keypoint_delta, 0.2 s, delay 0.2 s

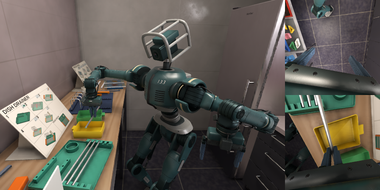R -295 483 892, 1 100 0, -100 1 2, 9. L 301 432 475, 0 100 0, 96 0 -29, 110. Base. Camera 604, 1 35 93, 100 -3 0

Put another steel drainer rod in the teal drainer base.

R525500402491499499509499500 L500500500 B500500500
